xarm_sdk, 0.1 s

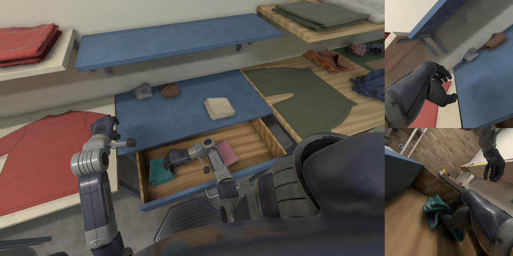R 365 20 717, 4 61 -79, 5 79 61, 4, tips 22 35 125, 21 55 127, 8 52 126, -12 47 121, -27 49 109. L 511 178 932, 47 0 -89, -89 1 -47, 41, tips 15 -19 125, 21 -74 125, 4 -75 125, -12 -75 122, -28 -77 110. Base. Head -18 56. Camera 100 -22 1431, 53 -17 -83, -31 -95 0
right.set_servo_cartesian([365.4, 20.3, 717.1, 142.6, 0.3, 176.3])
right.set_gripper_position(32)
right.move_thumb(21.5, 34.8, 125.2)
right.move_index(21.4, 54.9, 126.5)
right.move_middle(8.1, 51.8, 126.0)
right.move_ring(-12.4, 46.8, 121.4)
right.move_little(-27.4, 49.0, 109.1)
left.set_servo_cartesian([511.3, 177.8, 931.9, -152.3, 0.2, -90.5])
left.set_gripper_position(360)
left.move_thumb(14.7, -18.9, 124.5)
left.move_index(21.2, -74.3, 125.5)
left.move_middle(4.0, -74.8, 125.5)
left.move_ring(-12.2, -74.7, 121.9)
left.move_little(-27.7, -77.0, 109.5)
base.move(0.0, 0.0, 0.0)
head.move(-18.0, 55.9)

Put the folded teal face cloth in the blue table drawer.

right.set_servo_cartesian([365.3, 7.6, 707.2, 144.6, 0.2, 176.8])
right.set_gripper_position(0)
right.move_thumb(20.4, 75.9, 103.3)
right.move_index(18.9, 30.4, 114.5)
right.move_middle(4.7, 38.2, 118.7)
right.move_ring(-12.2, 47.1, 122.0)
right.move_little(-27.0, 49.3, 109.0)
left.set_gripper_position(362)
left.move_thumb(14.8, -18.2, 124.6)
left.move_index(21.1, -74.2, 125.5)
left.move_middle(3.9, -74.7, 125.5)
left.move_ring(-12.2, -74.9, 122.0)
left.move_little(-27.7, -77.1, 109.5)
base.move(0.0, -0.1, 0.0)
head.move(-17.9, 55.9)
